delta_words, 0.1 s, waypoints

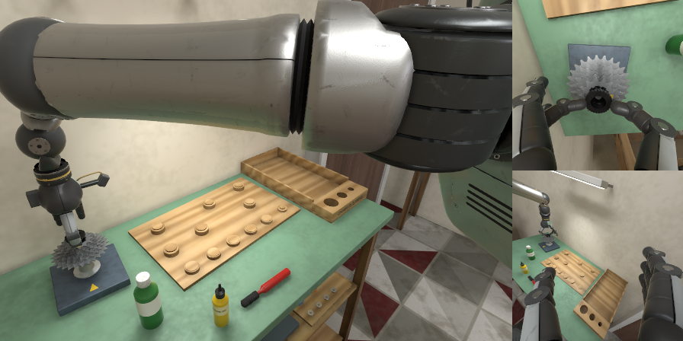R 351 66 749, -92 28 28, 19 -31 93, 126, tips 0 -75 145, 23 74 147, 0 74 147, -23 74 147. L -395 462 515, 0 100 0, 57 0 -82, 32, tips 0 27 129, 23 -79 145, 0 -23 131, -23 -78 144. Base. Camera 603, 1 49 87, 100 -2 0

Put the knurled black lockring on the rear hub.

R right 0 tipaway 0 L right 2 up 1 away 1 tipaway 1 close 15t500495498i500500500m500507498r500500500 B500500500
